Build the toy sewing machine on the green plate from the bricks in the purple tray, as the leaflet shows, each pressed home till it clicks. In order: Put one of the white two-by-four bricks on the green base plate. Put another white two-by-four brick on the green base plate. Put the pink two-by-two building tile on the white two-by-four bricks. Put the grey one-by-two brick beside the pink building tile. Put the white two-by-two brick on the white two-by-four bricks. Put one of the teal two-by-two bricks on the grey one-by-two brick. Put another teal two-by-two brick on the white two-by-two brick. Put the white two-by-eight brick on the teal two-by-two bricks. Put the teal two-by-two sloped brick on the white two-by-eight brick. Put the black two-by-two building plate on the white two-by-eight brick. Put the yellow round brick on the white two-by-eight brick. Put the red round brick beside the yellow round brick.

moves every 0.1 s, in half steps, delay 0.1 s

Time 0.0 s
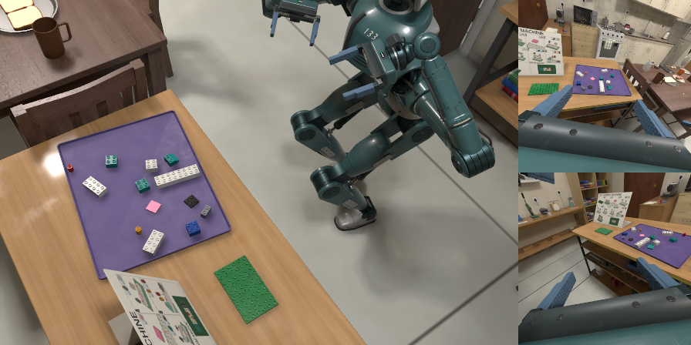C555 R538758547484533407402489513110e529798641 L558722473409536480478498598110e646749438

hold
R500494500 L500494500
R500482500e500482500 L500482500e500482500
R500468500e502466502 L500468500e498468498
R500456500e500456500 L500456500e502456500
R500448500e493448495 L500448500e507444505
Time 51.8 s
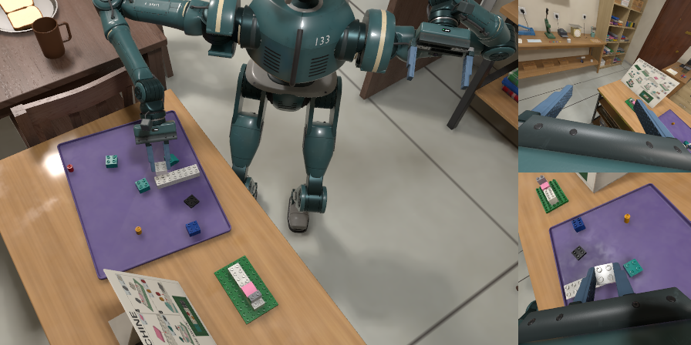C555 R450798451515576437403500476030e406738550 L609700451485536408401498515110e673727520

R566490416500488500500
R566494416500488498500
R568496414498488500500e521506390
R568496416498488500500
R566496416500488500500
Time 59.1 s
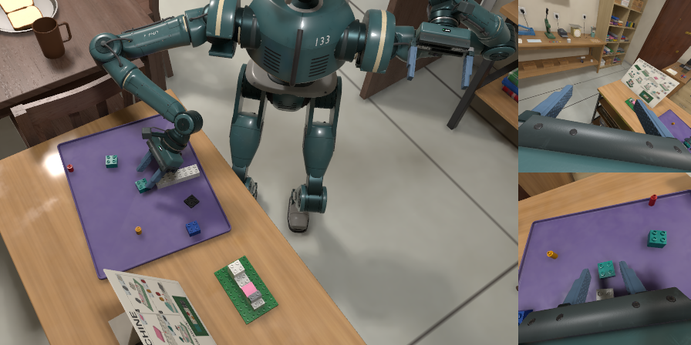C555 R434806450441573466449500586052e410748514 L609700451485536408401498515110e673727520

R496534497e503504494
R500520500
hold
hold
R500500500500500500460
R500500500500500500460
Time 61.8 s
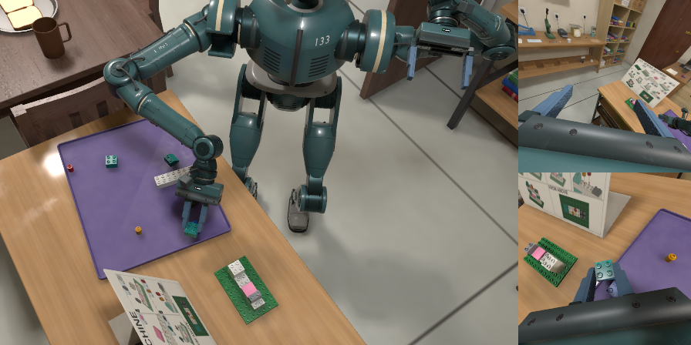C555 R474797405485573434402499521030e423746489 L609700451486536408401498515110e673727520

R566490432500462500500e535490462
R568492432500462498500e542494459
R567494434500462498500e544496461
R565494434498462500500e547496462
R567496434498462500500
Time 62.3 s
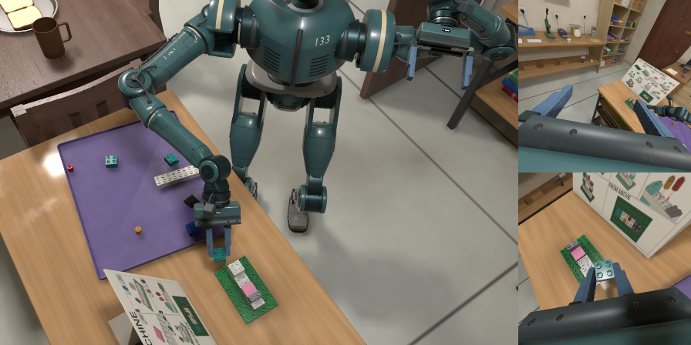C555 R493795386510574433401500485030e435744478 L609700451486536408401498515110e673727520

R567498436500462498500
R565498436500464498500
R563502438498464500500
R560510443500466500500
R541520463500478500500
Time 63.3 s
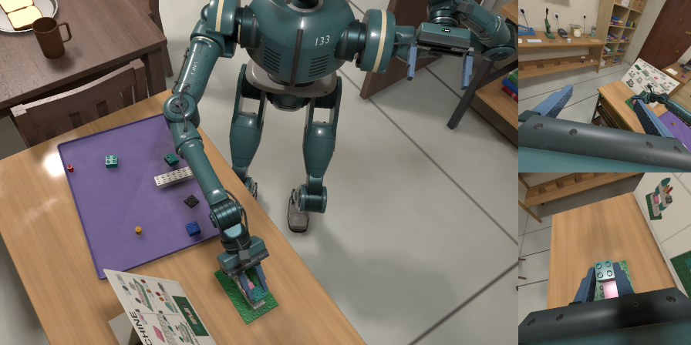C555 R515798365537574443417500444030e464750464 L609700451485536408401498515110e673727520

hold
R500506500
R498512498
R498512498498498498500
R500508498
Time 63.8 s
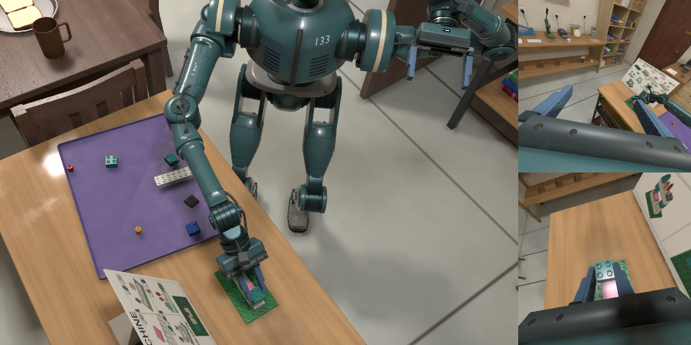C555 R515800364538574444417500444030e464751464 L609700451485536408401498515110e673727520

R500508500500500500500
R500508500
R500514500
R500518500502500502500
R500522500
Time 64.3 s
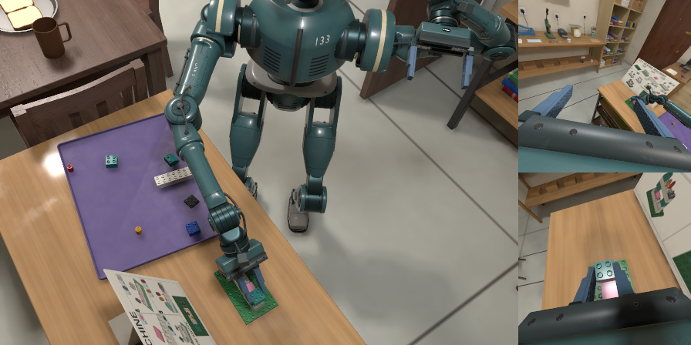C555 R515802364538573443417500444030e465752464 L609700451485536408401498515110e673727520

R500524502504500503500
R500526502
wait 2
R500514500
R500504500502500498500
R500496500500500498500
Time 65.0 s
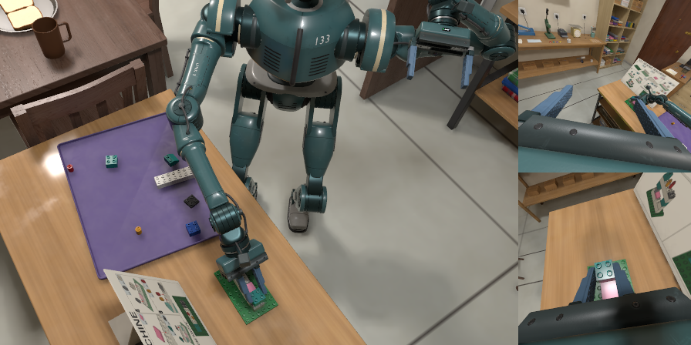C555 R515802364537573443417499444030e466752464 L609700451485536408401498515110e673727520

R500490500
R502488500
hold
hold
hold
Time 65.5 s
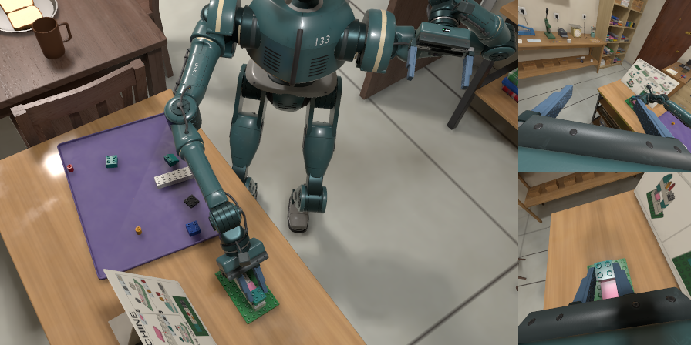C555 R515800364538573443417500444030e465752464 L609700451485536408401498515110e673727520

R498506500
R498512500
R500514500
R502514500502500500500
R502518500504500503500
R502522500
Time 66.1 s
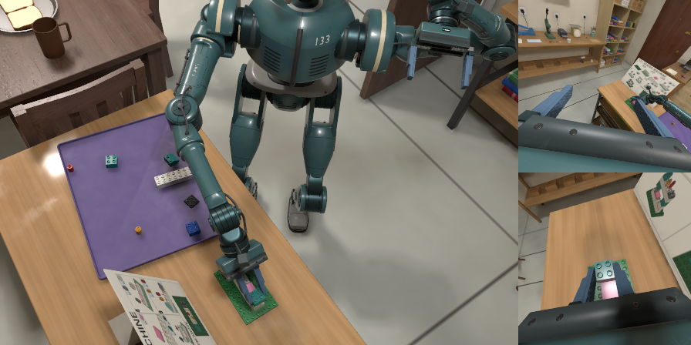C555 R515802364538573443417500444030e465752464 L609700451485536408401498515110e673727520

hold
R500522502504500501500
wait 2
R500512500502500498500
R500504500500500498513
R500502500
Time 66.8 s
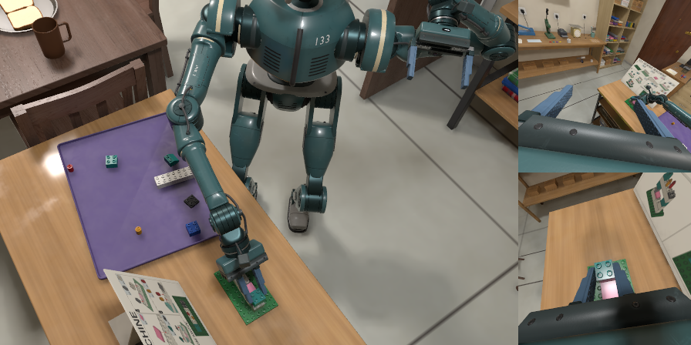C555 R515802364538573443417499444030e466752464 L609700451485536408401498515110e673727520

hold
hold
R500496500
R496480503500502500500
R488464511500508500500
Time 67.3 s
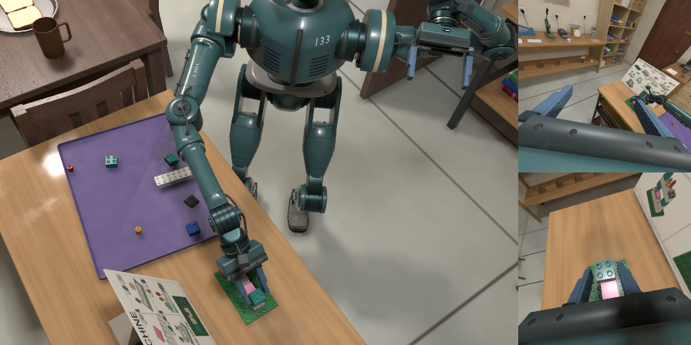C555 R515801364538573443417500444043e465752464 L609700451485536408401498515110e673727520

R466466528500520500500
R445480547500530500500
R433490560500534500500
R433494564500536500509
R431498563502536500500
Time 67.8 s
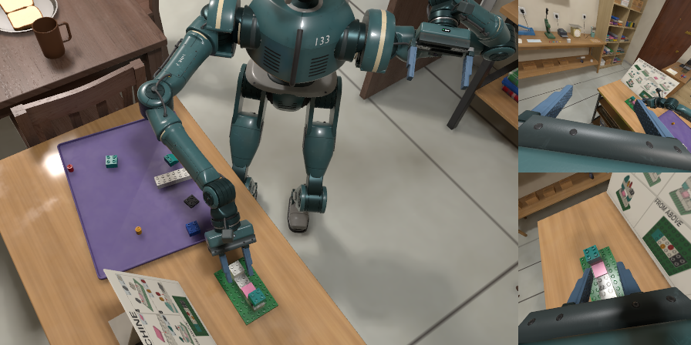C555 R502795375523573436406500466043e448745469 L609700451485536408401498515110e673727520

R431500563502536500500
R431500563500538500500
R431502563500538500500
R429502563502538500500
R429502565502536500500e460496539
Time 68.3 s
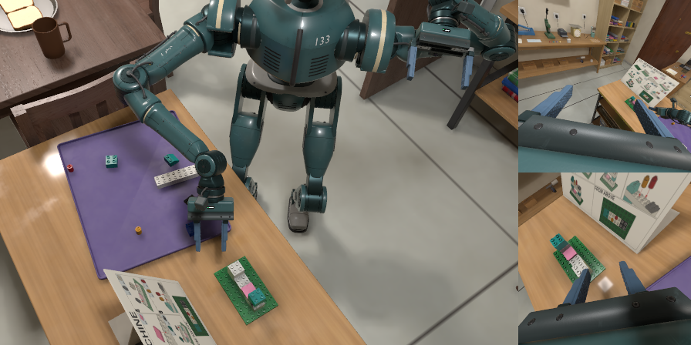C555 R484795393500573431400500500052e431743481 L609700451485536408401498515110e673727520

R431504565502536500500e465494538
R431504565502538500500
R429504565502538500500
R428504567502538502500
R430504567502538502500
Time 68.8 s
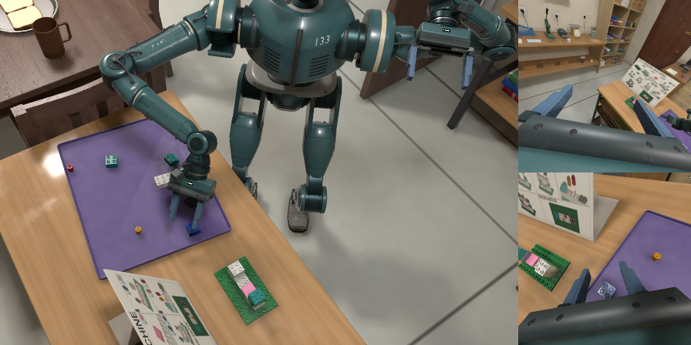C555 R465795411477573436406501534052e421743492 L609700451485536408401498515110e673727520

R430506567502538500500
R430506569502538500500
R430506569500536500500e478494543
R432506570500536500500
R432506570502538500500
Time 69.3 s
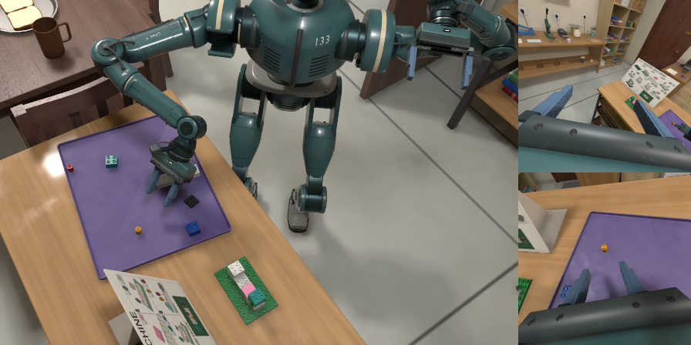C555 R446796430457573447423501564052e413743504 L609700451485536408401498515110e673727520

R432508570502538500500
R434508570502536500500
R434508570502536500500
R434506570500538502500
R434508570500538502500
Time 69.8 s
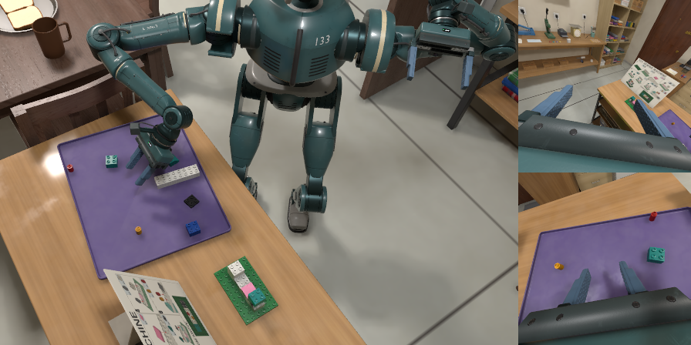C555 R427798449441573466450500587052e408743518 L609700451485536408401498515110e673727520

R436510570502536500500
R438510568502536500500
R445512563500534500500
R460518545500524500500
R476522525500514500500
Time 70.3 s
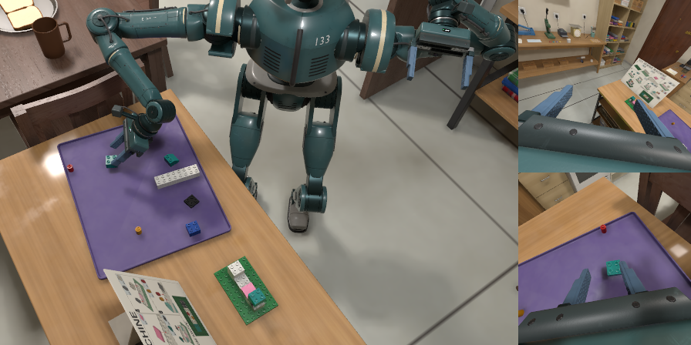C555 R411801467433573487481500598052e406742532 L609700451485536408401498515110e673727520

R490516511
hold
hold
hold
R492518497502500500500
R484536496
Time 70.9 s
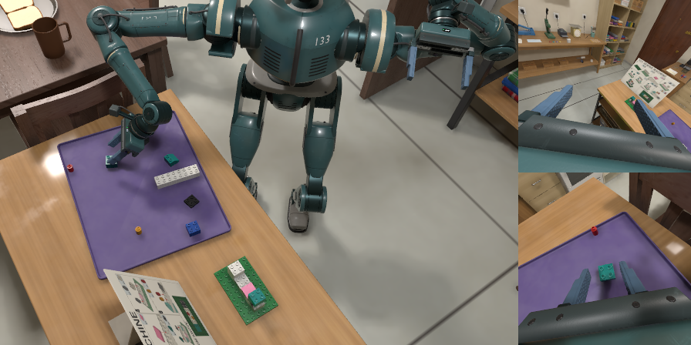C555 R409803470433573490485500599052e405742534 L609700451485536408401498515110e673727520

R488540498
R496532499
R500518500
hold
hold
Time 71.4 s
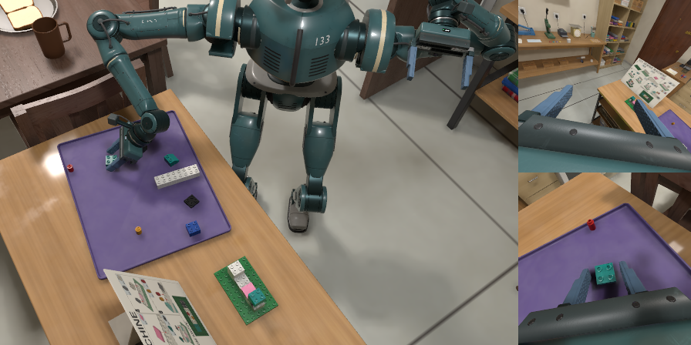C555 R407812469432573490485499599052e406744533 L609700451485536408401498515110e673727520

R500500500500500500460
R500500500500500500460
R500500500500500500460
R500500500500500500460
hold
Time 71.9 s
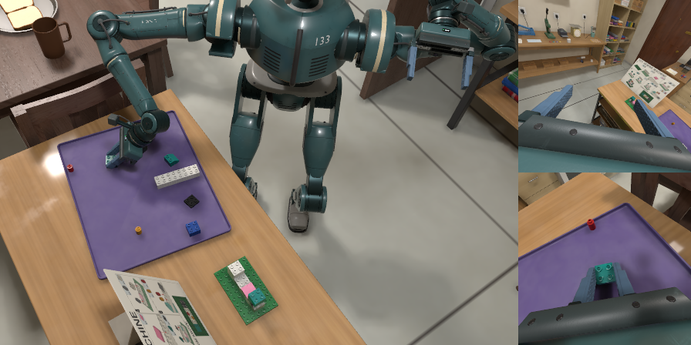C555 R407812469432573490485499599031e406744533 L609700451485536408401498515110e673727520

hold
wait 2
R504480497500498500500
R509462491500492500500
R526462473500480500500
R545472454500470500500
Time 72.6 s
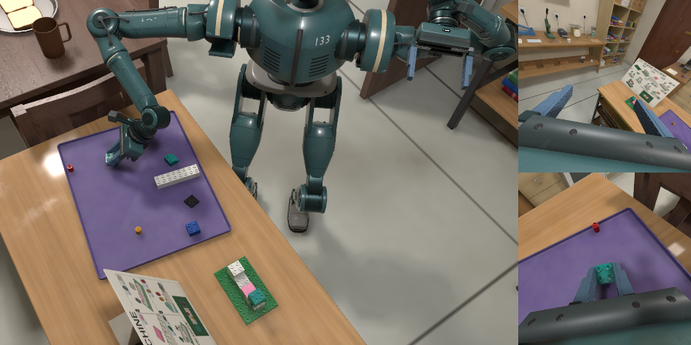C555 R408807468433573487481499598030e406743533 L609700451485536408401498515110e673727520

R554480443500466500500e500498468
R556482441500464500500
R558484441500462500500
R558488441500462500500
R558488441498464500500
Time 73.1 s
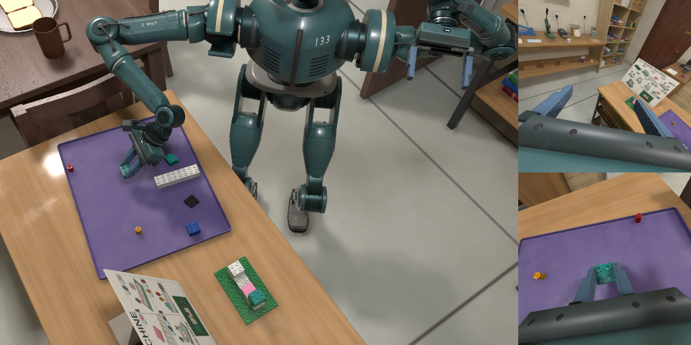C555 R424801452441573466449499586030e406743525 L609700451485536408401498515110e673727520

R560490441498464500500
R560490441500464500500
R560490441500464500500
R560490443500462500500e511494465
R560490443500462500500e513492463
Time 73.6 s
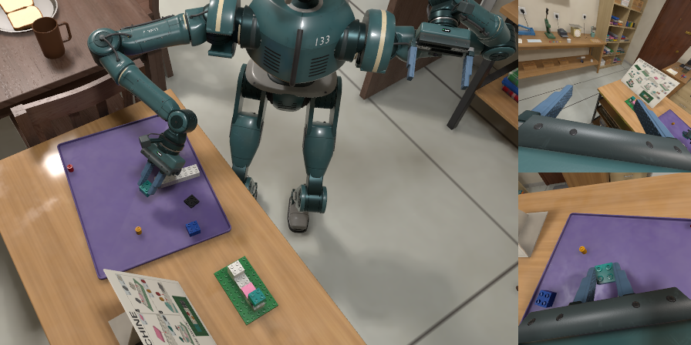C555 R440799436456573448423499564030e409744514 L609700451485536408401498515110e673727520

R562490444498464498500e513494465
R562494446500464498500
R562492446500462500500
R562492444498462500500
R562492446498464500500
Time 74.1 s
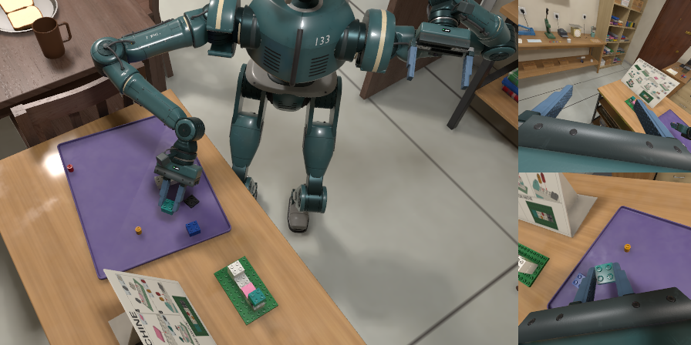C555 R457796420477573436406499533030e413743504 L609700451486536408401498515110e673727520

R562492446500464500500
R562494446500462500500
R564494446500462500500e523492463
R563494448498464498500e525492463
R561494448498464498500e527494463
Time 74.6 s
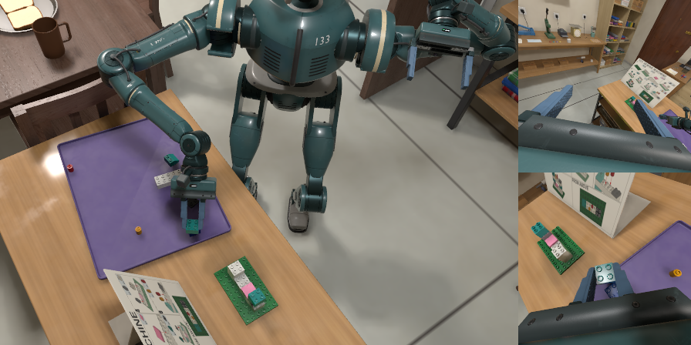C555 R475795405501573432400499498030e419742494 L609700451486536408401498515110e673727520

R561498448500464500500e532494460
R563498450500464500500
R563498450500462500500
R561498450498462500500
R559502451498464500500
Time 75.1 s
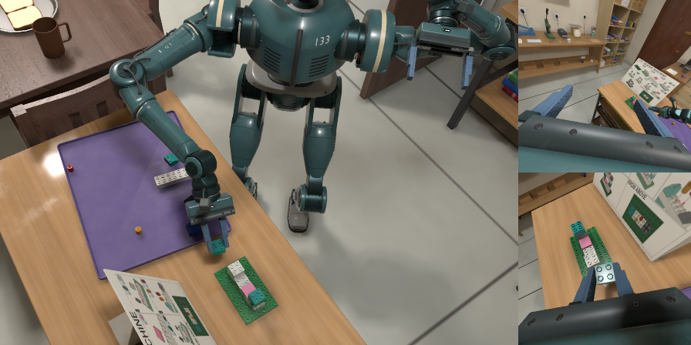C555 R492794391524573437407500464030e429741483 L609700451485536408401498515110e673727520

R554508457500468500500
R536518471500478500500
R518526486500488500500
R506518497
R502506500498498500500
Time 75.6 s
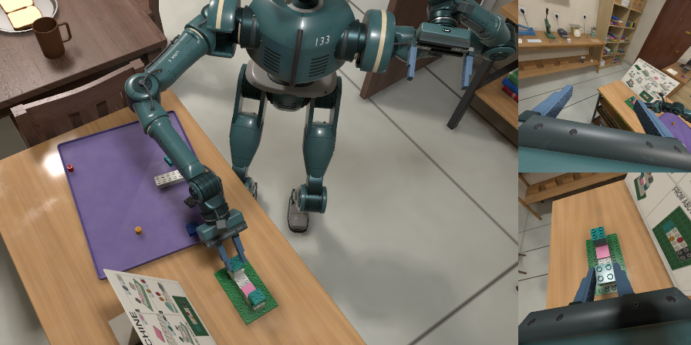C555 R502798383537573443417500445030e439744475 L609700451485536408401498515110e673727520

hold
R498500500
hold
hold
R500504502
R502508502502500500500
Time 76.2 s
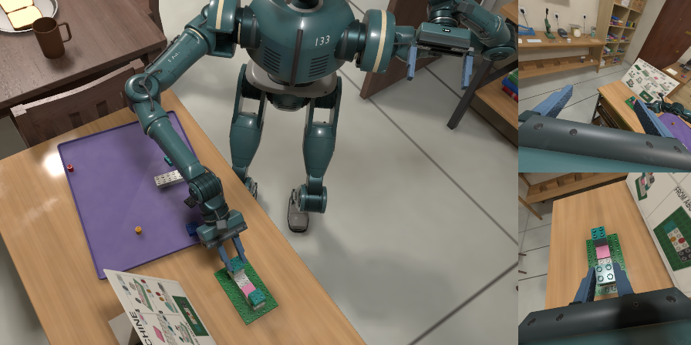C555 R502798383538573443417499444030e439745475 L609700451485536408401498515110e673727520

R502510502
R500508500
R500508500
R500508500
R500510500
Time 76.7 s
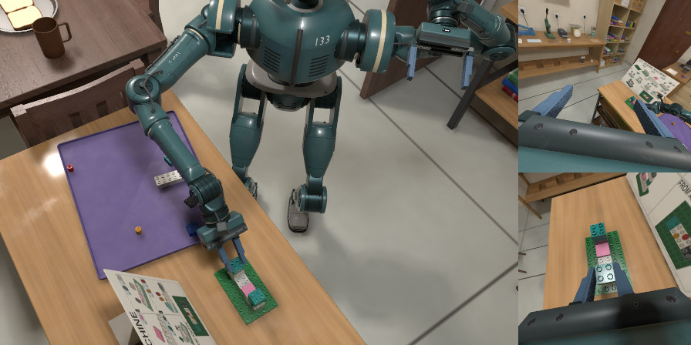C555 R502801383538573444417500444030e439746474 L609700451485536408401498515110e673727520

R500514500502500502500
R500520500
R500526500504500503500
R500526500
hold
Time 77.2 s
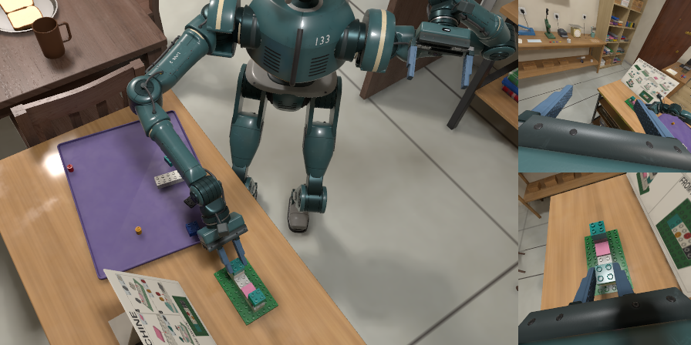C555 R502802383537574443417499444030e440747474 L609700452485536408401498515110e673727520

hold
R500512500502500500500
R500502500500500500513e500492498
hold
R500500498
hold
R500496500
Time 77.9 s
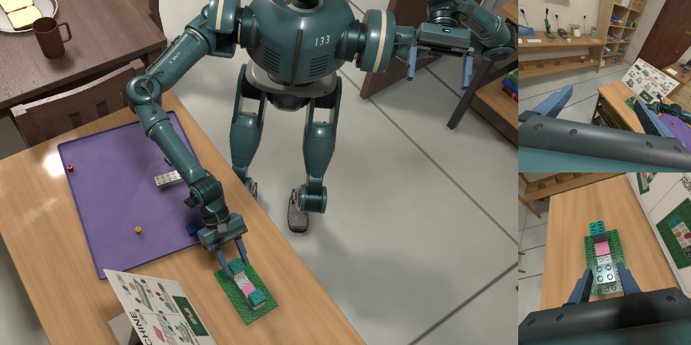C555 R502802383537574444417499444043e440746474 L609700451485536408401498515110e673727520

R498480502500504500500
R495464507500508500500
R485468524500518500500
R472480541500530500500
R467490548502536500500
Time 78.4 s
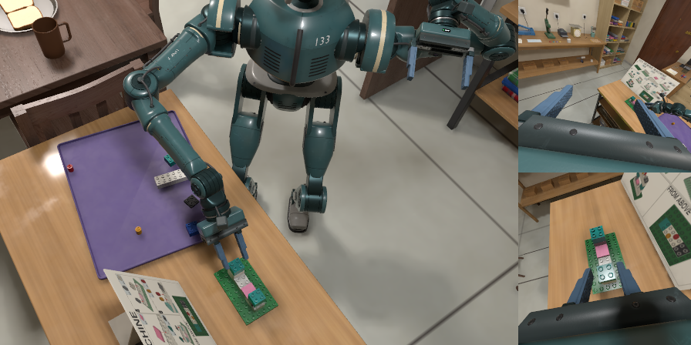C555 R501797385533574441413499451043e437742476 L610700451485536408401498515110e673727520

R467496550502538500509
R467498552500538500500
R467498554500536500500
R467500554502536500500
R467504554502538498500
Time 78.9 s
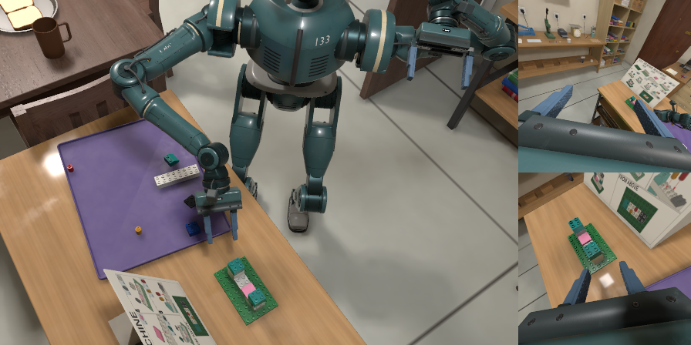C555 R492795400511573433401499483052e428741483 L609700451485536408401498515110e673727520

R467504554502538498500
R467504554502538500500
R467504554502538500500e491496509
R466506556502536500500
R466506556502536500500
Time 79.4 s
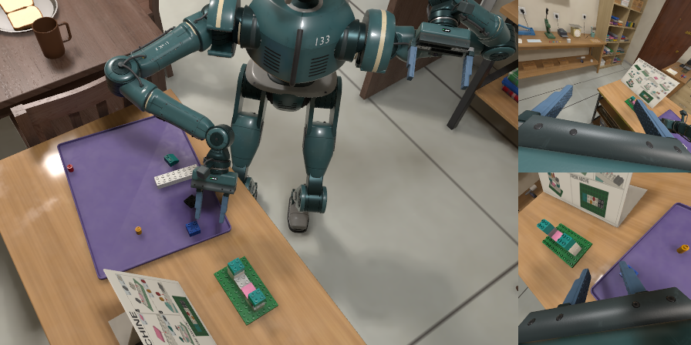C555 R482795415488574434402500519052e425742487 L609700451485536408401498515110e673727520

R466506556502538500500
R466506558502538500500
R468508558502538500500
R468508558502538500500
R468508558502538498500
